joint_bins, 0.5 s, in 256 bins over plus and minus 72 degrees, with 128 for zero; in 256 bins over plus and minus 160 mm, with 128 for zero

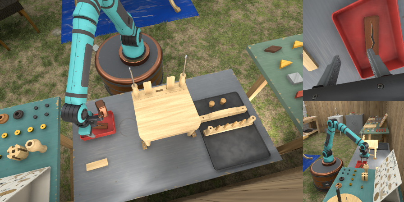R joints 90 23 97 0 60 -105, 55 -772 93, 0 0 -100, -25 97 0, 55. Base. Camera 460 -1000 970, -13 45 -88, 98 18 -6

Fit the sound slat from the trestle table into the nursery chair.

124 146 98 128 140 118 127 128 128 128
